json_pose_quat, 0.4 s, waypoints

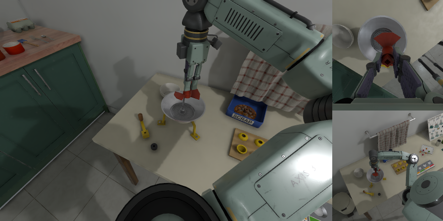R 645 -66 258, -1 0 -100, -95 -31 1, 24. Base. Camera 236 2 555, 68 2 -74, 3 -100 0
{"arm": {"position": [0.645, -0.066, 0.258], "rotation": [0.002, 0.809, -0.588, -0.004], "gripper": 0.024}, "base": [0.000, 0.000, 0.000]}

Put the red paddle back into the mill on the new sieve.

{"arm": {"position": [0.662, -0.059, 0.232], "rotation": [-0.001, 0.824, -0.567, 0.000], "gripper": 0.014}}
